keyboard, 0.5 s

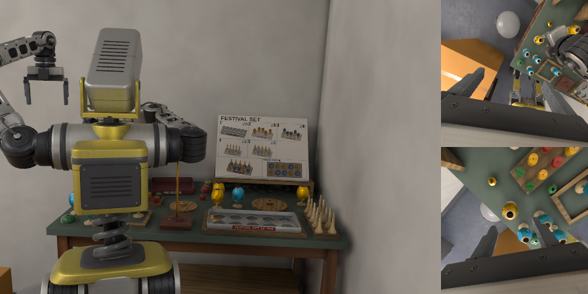R -495 379 1392, 1 100 0, 87 -1 -49, 67. L -609 124 1285, 0 100 0, 97 0 25, 110. Base. Camera 547, 1 20 98, 100 -4 0

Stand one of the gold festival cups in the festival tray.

R> a12 f55 w3 e2
